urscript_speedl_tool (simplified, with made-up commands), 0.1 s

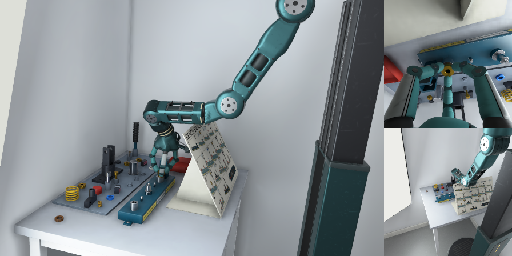R -75 488 1221, -11 99 8, -85 -5 -53, 21, tips 0 -18 152, 15 9 152, -18 10 152. Base. Camera 563, 2 25 97, 100 -8 0

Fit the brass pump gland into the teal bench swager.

speedl(in_tool([-0.013, 0.009, 0.006, 0.12, 0.21, 0.04]), a=5)
rq_move(244)
set_thumb([0.000, 0.000, 0.000])
set_index([0.000, 0.000, 0.000])
set_middle([0.000, 0.000, 0.000])
set_base([0.000, 0.000, 0.00])
